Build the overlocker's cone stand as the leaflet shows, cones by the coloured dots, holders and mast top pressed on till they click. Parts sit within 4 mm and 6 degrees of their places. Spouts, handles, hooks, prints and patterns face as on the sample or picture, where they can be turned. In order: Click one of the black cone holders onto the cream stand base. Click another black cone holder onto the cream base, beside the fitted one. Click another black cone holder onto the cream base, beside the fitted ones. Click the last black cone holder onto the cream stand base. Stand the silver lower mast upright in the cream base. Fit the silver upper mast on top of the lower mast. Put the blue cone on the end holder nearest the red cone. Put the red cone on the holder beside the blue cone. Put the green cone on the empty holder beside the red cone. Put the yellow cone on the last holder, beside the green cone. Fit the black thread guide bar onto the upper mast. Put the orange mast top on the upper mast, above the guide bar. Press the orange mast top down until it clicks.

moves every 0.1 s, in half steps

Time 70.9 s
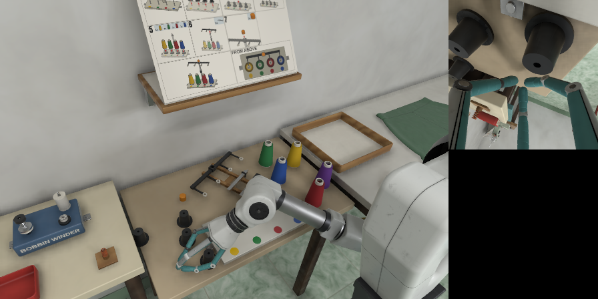C538 R473687355432572483524500403009t500484699i508504699m492504699e607665362

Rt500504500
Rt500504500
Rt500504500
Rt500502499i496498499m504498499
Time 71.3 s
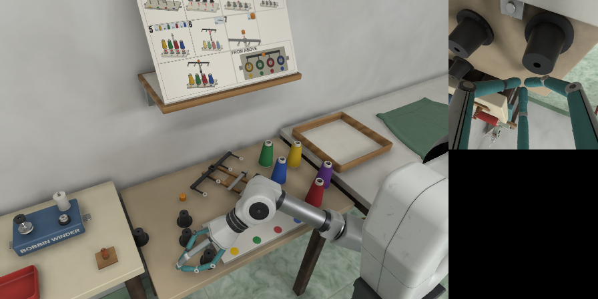C538 R473687355432572483524500403006t500490699i508504699m492504699e607665362

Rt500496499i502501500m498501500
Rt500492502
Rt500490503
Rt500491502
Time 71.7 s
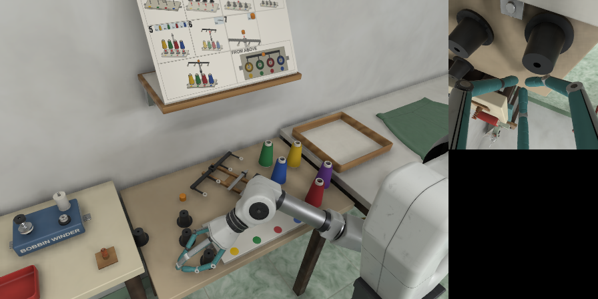C538 R473687355432572483524500403012t500484700i509505699m491505699e607665362

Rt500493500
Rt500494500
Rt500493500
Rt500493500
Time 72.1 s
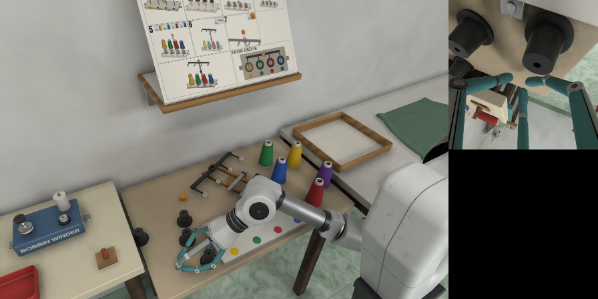C538 R473687355432572483524500403020t500473701i509505699m491505699e607665362

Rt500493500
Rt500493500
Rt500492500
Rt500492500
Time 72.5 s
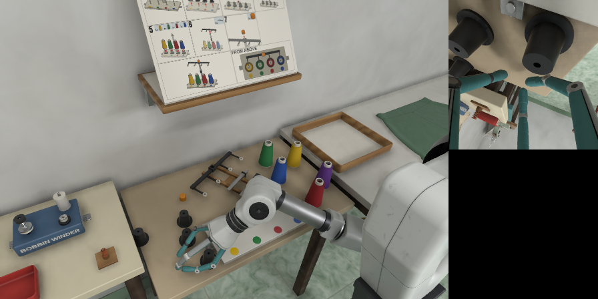C538 R473687355432572483524500403026t500463701i509505699m491505699e607665362

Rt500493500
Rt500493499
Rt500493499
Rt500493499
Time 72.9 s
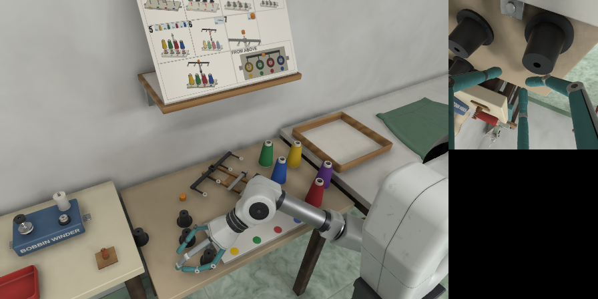C538 R473687355432572483524500403033t500453700i509505699m491505699e607665362

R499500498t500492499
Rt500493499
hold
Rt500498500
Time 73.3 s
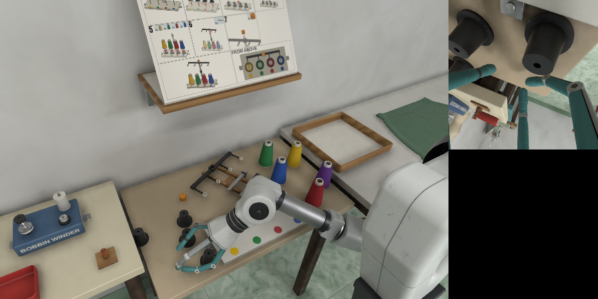C538 R473687355432572483524500403038t500445699i509505699m491505699e607665362

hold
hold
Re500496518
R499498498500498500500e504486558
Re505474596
